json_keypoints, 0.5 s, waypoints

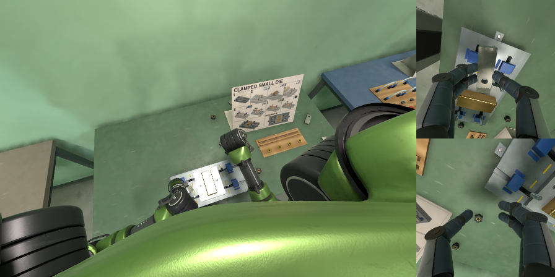R 339 -217 129, 0 0 -100, -64 77 0, 44, tips 0 -31 145, 12 31 146, -12 30 147. L 190 79 126, 0 1 -100, 96 29 0, 21, tips 0 19 144, 12 -20 146, -12 -20 146. Base. Camera 91 -15 856, 42 -11 -90, -25 -97 0
{"right": {"points": [338.7, -216.9, 249.3, 359.5, -241.7, 129.3, 318.1, -192.4, 129.3], "thumb": [0.0, -31.0, 145.0], "index": [11.5, 30.5, 146.5], "middle": [-11.5, 30.4, 146.7]}, "left": {"points": [189.7, 78.7, 246.2, 209.6, 85.4, 126.3, 170.1, 73.3, 126.2], "thumb": [0.0, 18.9, 144.4], "index": [11.5, -19.5, 146.2], "middle": [-11.5, -19.6, 146.4]}, "base": [0.0, 0.0, 0.000]}

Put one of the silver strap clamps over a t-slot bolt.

{"right": {"points": [338.8, -217.3, 249.2, 359.7, -242.1, 129.2, 318.0, -192.5, 129.1], "thumb": [0.0, -31.1, 144.9], "index": [11.5, 30.6, 146.4]}, "left": {"points": [164.7, 44.4, 241.3, 177.1, 45.0, 121.2, 150.3, 43.7, 121.4], "thumb": [0.0, -10.1, 129.4], "index": [11.5, 5.5, 135.2], "middle": [-11.5, 6.5, 135.4]}, "base": [0.0, 0.1, 0.000]}
